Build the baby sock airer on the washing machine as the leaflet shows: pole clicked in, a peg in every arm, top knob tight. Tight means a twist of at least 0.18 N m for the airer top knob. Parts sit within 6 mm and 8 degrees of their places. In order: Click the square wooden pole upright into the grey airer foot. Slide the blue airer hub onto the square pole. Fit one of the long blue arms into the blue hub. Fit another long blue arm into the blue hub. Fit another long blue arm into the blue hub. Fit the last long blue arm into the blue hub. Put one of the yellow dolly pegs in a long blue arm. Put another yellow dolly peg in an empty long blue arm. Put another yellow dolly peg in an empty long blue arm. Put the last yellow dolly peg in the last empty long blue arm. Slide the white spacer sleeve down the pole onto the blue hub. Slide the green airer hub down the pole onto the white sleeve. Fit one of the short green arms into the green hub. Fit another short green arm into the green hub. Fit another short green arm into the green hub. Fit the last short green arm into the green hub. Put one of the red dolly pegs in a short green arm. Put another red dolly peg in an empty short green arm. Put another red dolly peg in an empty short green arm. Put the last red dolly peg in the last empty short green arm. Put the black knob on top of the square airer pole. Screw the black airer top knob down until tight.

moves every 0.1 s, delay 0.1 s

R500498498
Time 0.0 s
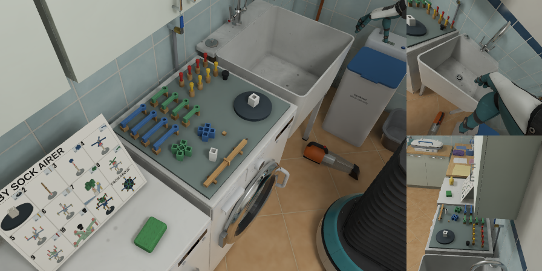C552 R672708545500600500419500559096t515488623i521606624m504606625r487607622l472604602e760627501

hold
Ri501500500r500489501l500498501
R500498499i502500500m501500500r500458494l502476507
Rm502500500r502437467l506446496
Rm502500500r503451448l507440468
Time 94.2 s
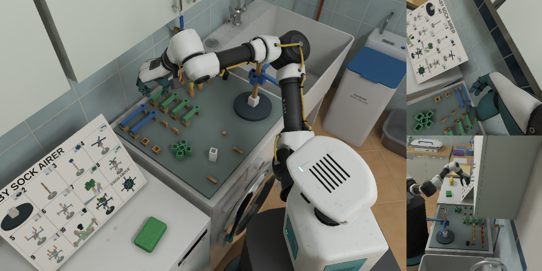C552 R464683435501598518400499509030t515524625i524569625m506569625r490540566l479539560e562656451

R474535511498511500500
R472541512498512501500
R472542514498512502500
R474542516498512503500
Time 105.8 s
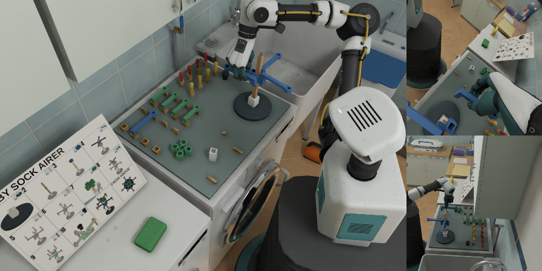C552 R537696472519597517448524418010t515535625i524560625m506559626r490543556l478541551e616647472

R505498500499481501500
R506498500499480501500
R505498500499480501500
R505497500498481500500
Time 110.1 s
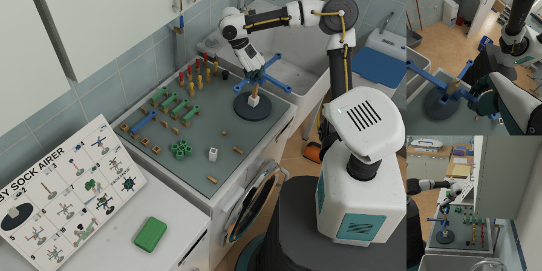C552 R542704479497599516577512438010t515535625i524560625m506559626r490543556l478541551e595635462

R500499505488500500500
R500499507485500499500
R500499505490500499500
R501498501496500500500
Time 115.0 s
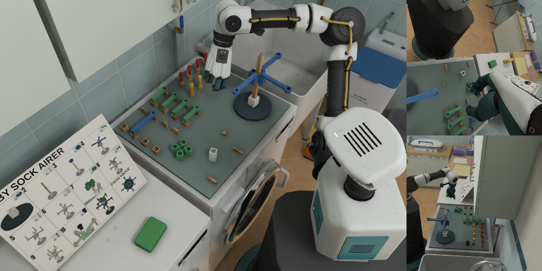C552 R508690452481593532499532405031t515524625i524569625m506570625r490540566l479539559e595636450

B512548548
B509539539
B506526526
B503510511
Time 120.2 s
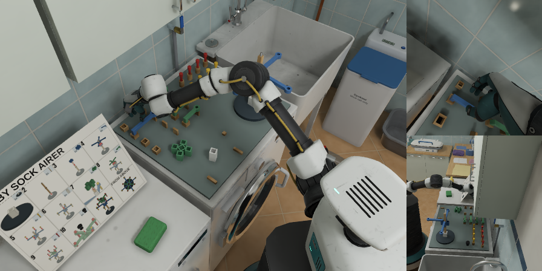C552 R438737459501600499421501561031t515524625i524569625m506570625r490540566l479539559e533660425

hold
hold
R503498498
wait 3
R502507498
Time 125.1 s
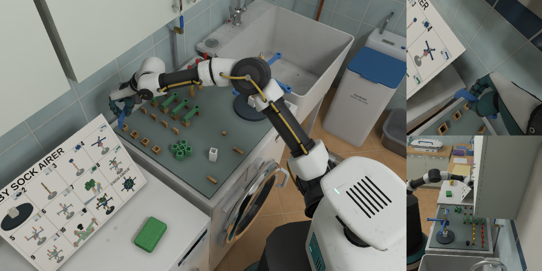C552 R431718446491600498402492516010t515535624i524560625m506560626r490543556l478542551e533650418

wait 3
R503498498
hold
hold
R503498499
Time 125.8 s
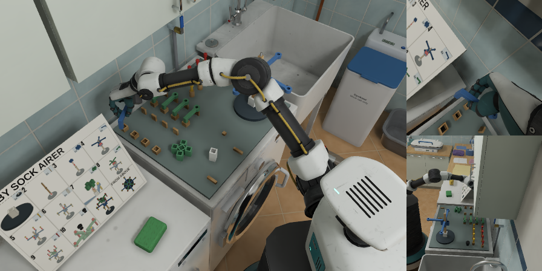C552 R431718446492600498402492516010t515535624i524560625m506560626r490543556l478542551e533650418

hold
B500500499
B498497490
B495493473
B492489457
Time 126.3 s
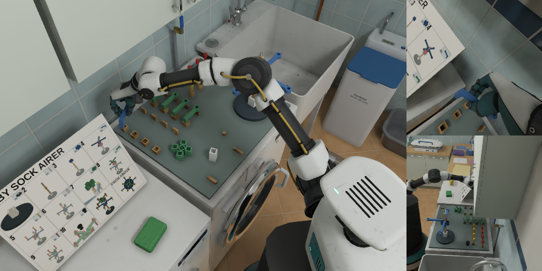C552 R432718448492600498402492517010t515535624i524560625m506560626r490543556l478542551e535650419

R505498501 B490486445
B489485441
B489485443
B491487451
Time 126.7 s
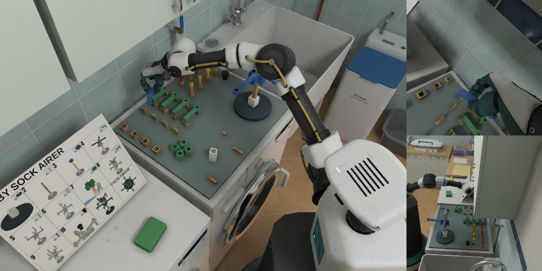C552 R458718478491600499405492532010t515535624i524560625m506560626r490543556l478542551e554650434

B495492468
B498497486
hold
hold
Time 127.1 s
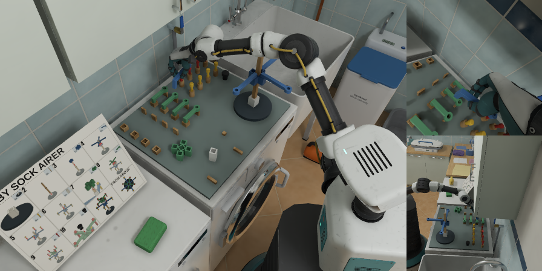C552 R477718495491600500409492541010t515535624i524560625m506560626r490543556l478542551e567650441

hold
hold
hold
hold
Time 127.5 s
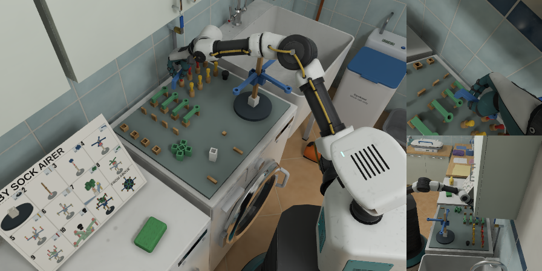C552 R476718495491600500409492541010t515535624i524560625m506560626r490543556l478542551e567650442

hold
R508495498501497499500
R516492499501493499500
R525487500501489499500
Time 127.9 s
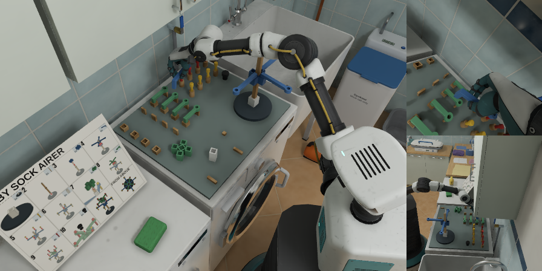C552 R477718495492600500409492540010t515535624i524560625m506560626r490543556l478542551e568650442

R531485501501485498500
R534483501501483498500
R535483501501482498500
R536483501501481498500
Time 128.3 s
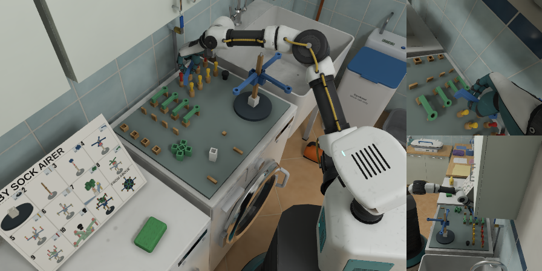C552 R488713496494600500403494522010t515535624i524560625m506560626r490543556l478542551e579651446

R536483501501480497500
R536483501501481498500
R536484501501481498500
R536485501501481499500
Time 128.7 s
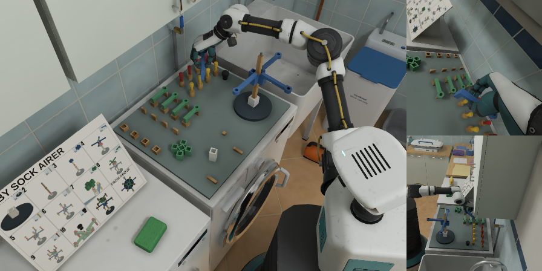C552 R501707498496600501400496495010t515535624i524560625m506560626r490543556l478542551e589653450

R536485501501481499500
R537485500501481499500
R537486500501481499500
R537487500501481499500
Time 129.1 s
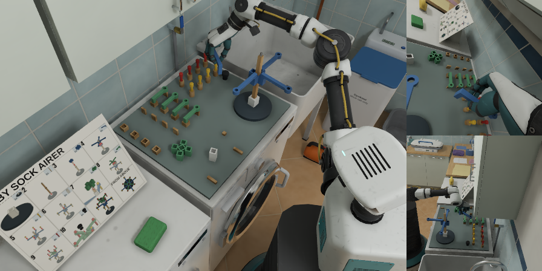C552 R515702499496600502405497469010t515535624i524560625m506560626r490543556l478542551e595656452

R537489500501481499500
R536491499501481499500
R535494499501481499500
R532499499501481499500
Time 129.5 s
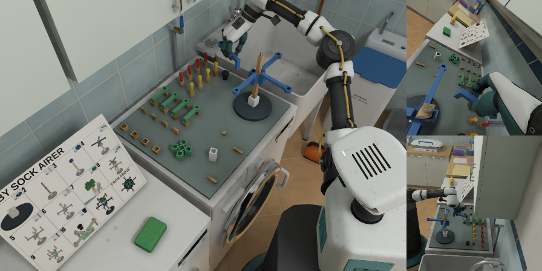C552 R529698500496600502417498445010t515535624i524560625m506560626r490543556l478542551e598658453

R528503499501483499500
R521505498500487499500
R514504498500491500500
R507502497500495500500
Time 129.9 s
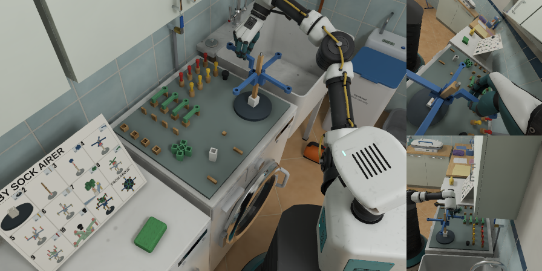C552 R540699501495600502432498427010t515535624i524560625m506560626r490543556l478542551e598660454

R503500497
hold
hold
R500502497501500493500
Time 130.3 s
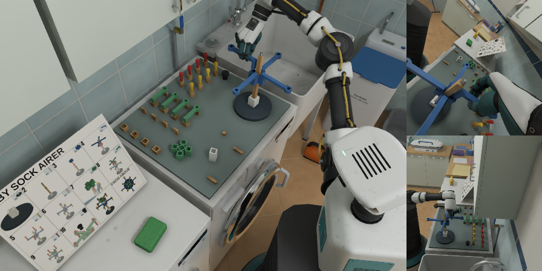C552 R541700501495600502435498424010t515535624i524560625m506560626r490543556l478542551e598660454

R499505496501499487500
R496506496501499485500
R494506496501499488500
R497505497501500493500
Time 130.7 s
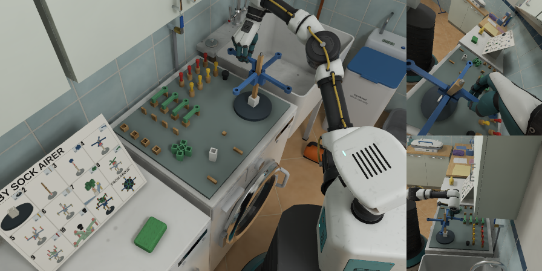C552 R540702501511599503436509423010t515535624i524560625m506560626r490543556l478542551e588657452

R500503497
R502501497
R501500497
R502499497500500503500
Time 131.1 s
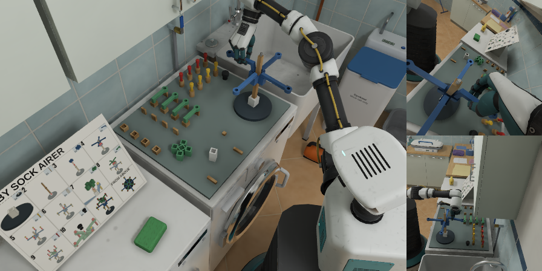C552 R540704500515599504437512424010t515535624i524560625m506560626r490543556l478542551e584657451

R503499498500500507500
R508499498499500512500
R511499498499501514500
R509499498499501511500
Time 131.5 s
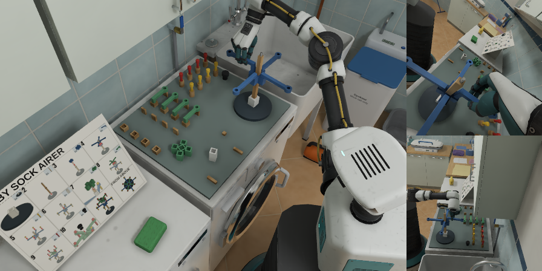C552 R540704501504600503436505424010t515535624i524560625m506560626r490543556l478542551e591659453

R504499497500500505500
hold
Rt501511497i499494498m500493497
hold
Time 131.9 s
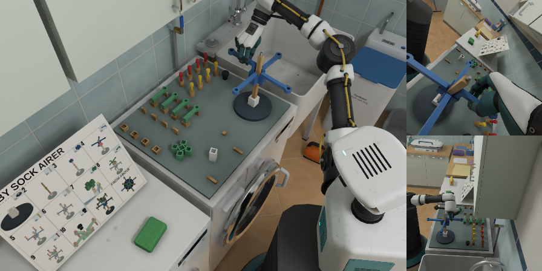C552 R541704501497600502435500424010t515535624i524560625m506560626r490543556l478542551e600663456

R502500498
R502505498
R502509497500501499500
R502511497
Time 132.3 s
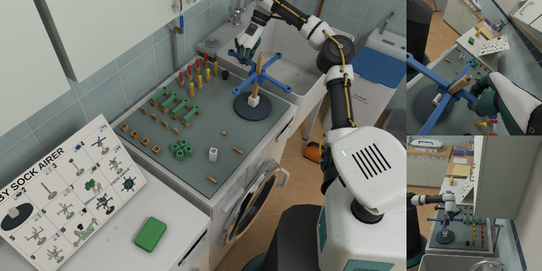C552 R541706501497600502435500424010t515535625i523560625m507559626r490543556l478542551e600664456

R502509498500501499500
R502507498500502500500
R502504498
R502502497500501500500
